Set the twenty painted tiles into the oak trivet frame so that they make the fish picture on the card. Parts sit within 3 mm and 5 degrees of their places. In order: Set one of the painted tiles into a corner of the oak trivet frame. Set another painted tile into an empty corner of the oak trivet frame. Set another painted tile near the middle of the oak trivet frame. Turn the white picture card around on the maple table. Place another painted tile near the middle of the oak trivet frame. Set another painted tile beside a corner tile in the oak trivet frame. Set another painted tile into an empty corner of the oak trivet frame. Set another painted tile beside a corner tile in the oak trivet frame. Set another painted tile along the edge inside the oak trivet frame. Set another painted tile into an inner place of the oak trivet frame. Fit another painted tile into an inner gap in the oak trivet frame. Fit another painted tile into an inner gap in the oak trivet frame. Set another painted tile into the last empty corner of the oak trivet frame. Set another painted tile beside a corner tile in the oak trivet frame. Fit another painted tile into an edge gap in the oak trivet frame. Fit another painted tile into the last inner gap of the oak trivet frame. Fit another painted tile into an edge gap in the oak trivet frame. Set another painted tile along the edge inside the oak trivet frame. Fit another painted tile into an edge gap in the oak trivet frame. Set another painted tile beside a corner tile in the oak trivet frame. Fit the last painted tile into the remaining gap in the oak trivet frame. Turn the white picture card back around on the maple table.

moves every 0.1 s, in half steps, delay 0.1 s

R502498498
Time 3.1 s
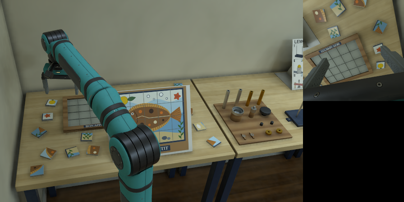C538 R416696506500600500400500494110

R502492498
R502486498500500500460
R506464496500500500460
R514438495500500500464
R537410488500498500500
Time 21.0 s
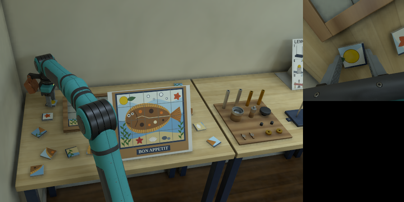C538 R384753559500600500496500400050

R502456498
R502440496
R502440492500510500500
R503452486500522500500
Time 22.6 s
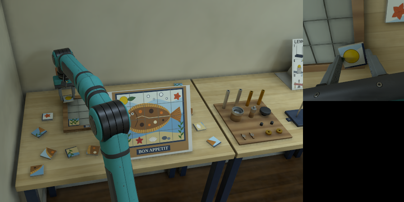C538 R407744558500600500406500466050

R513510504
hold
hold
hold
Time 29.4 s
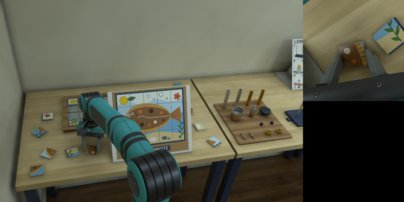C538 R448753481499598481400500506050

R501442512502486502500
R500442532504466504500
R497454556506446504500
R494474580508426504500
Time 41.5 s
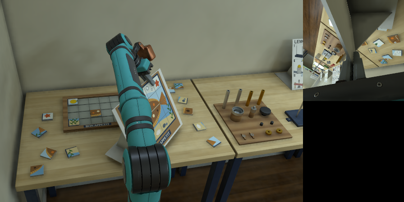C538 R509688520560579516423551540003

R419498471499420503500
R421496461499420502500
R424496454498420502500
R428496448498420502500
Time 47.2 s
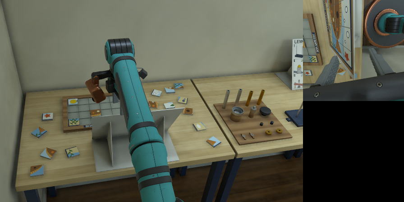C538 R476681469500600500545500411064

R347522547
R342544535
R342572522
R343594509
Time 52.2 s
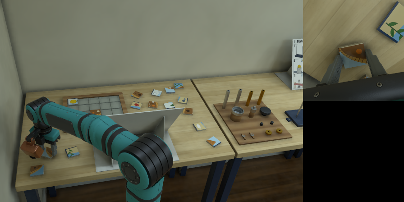C538 R403751473500600500595500469050

R521440531500534500500
R534454553500554500500
R547472576500572500500
R558486592502580499500
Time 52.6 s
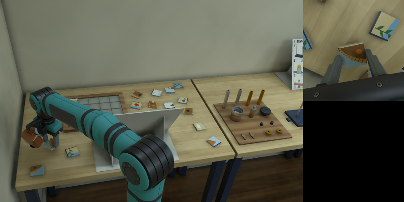C538 R407742479500600499586500448050

R563494598502586499500
R565498600501586499500
R564498600501588498500
R564498599501588498500
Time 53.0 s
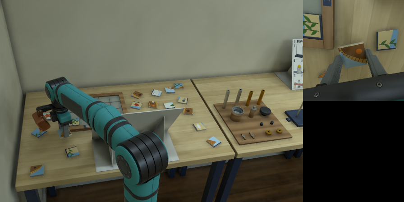C538 R417741496500600499549500413050

R563498599501588498500
R564498601503588499500
R563498599502588498500
R563498601502588500500
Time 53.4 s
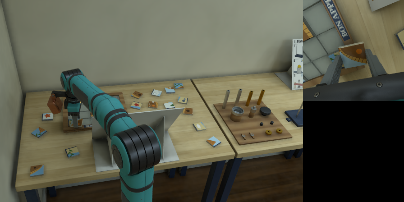C538 R428741514500600499498499400050

R563498601502588500500
R563498601502588500500
R564498600502586499500
R564498600502586499500
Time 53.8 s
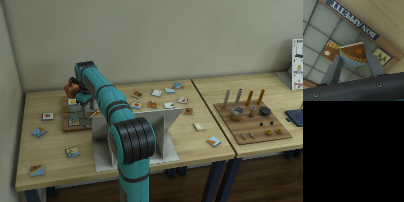C538 R439741532500600500448499415050

R563500600502588499500
R560502597501586499500
R553514586501578498500
R545526568500566500500
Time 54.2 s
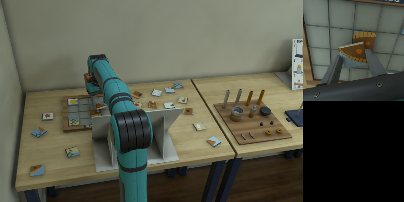C538 R449742549500600500412500452050

R530528543500544500500
R515524523500524500500
R506510508502510499500
hold
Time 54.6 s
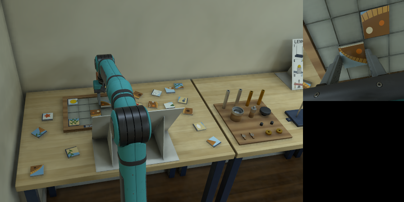C538 R454746557500600500403499476050

hold
hold
R500504500
R500510500500498500500
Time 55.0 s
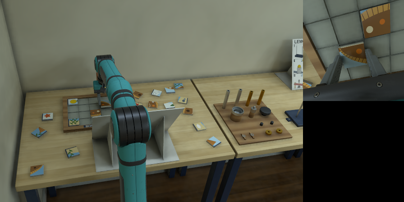C538 R454747557500600500403500477050

R500514500
R500512498
R500508498
R500504498500500500511
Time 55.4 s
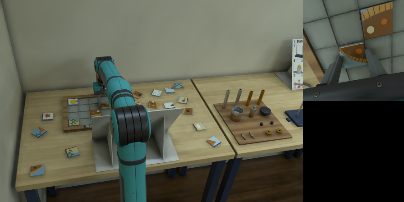C538 R454749557500600500403500476050

R500502498
hold
hold
hold
hold
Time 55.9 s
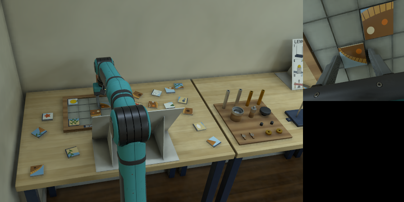C538 R454750557500600500403500476061

R502490499
R502480499500498502504
R508462500500494500500
R518452500500486500500
R544456505500466500500
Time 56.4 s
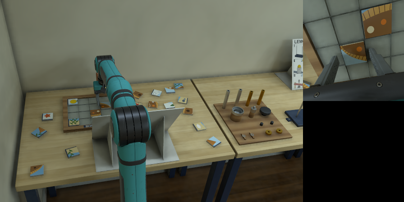C538 R454747557500600500403500474065

R574468511500442500500
R604484516500424500500
R622492517500412500500
R631496519500408500500
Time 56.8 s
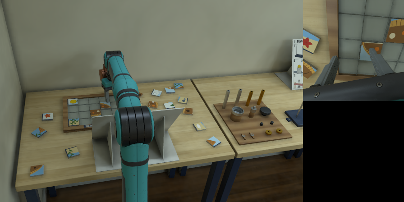C538 R467742559500600500418500443065

R630500517500408500500
R614512517500416500500
R592522513500428500500
R561526509501452497500
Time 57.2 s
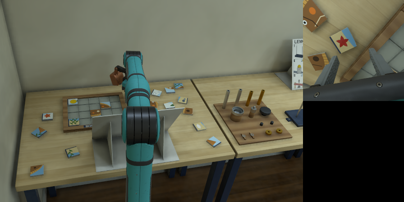C538 R488743563499600500458500409065

R534520504501472497500
hold
hold
R499500498
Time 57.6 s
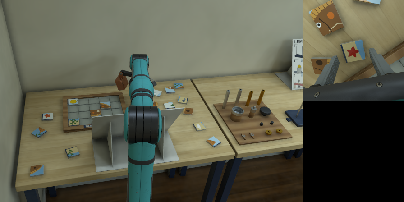C538 R494746564500600500475500403065

hold
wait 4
R498498499
hold
hold
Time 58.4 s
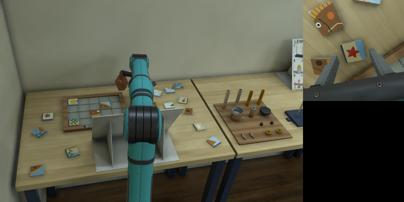C538 R494747564500600500475500403065

hold
R499508498
R499520498
R498528499
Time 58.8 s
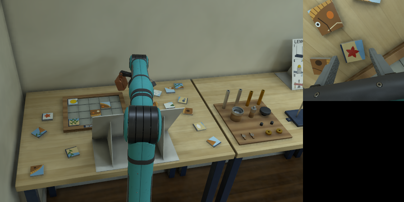C538 R494748564500600500475500403065

R500526500
R499520498
R499512498
R499504498
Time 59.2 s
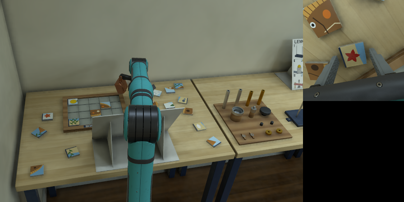C538 R494752564500600500475500403065

hold
R499498498500498500460
R499498498500498500460
R499498498500500500460
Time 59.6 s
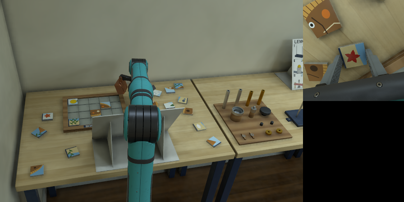C538 R494753564500600500475500403050

R500498498500500500490
R501498498500500500490
R502498500500500500490
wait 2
R500498498
hold
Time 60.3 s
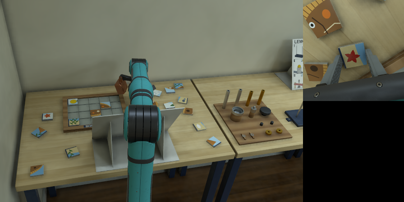C538 R494753564500600500475500403050

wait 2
R500490498
R500478498
R500458498
R499442496500502500500
R494442493500510500500
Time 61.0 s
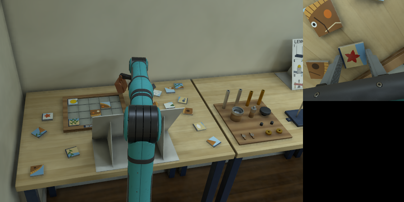C538 R494750564500600500475500403050

R485454489500522500500
R469472477500542500500
R452486467500562500500
R440494457500578500500
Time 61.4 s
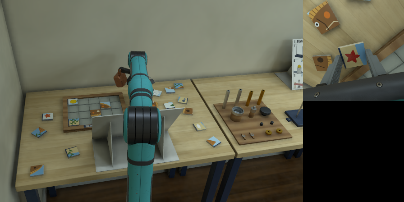C538 R491742562500600500464500407050

R433496453501584502500
R430498453501586502500
R429498453501588501500
R429496454500588500500
